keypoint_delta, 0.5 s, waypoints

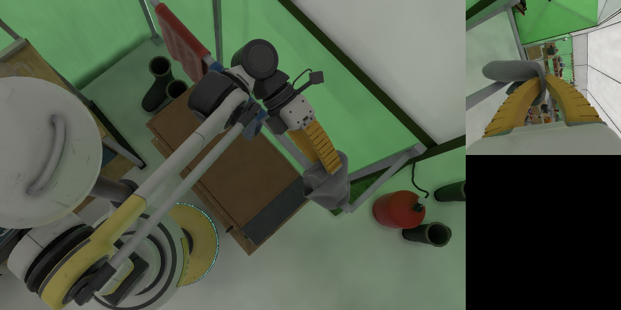R 206 689 116, 62 37 -69, 24 -93 -28, 4. Camera 2287, 1 98 20, 100 -1 0

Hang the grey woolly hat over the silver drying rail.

R469532534489529515490540513
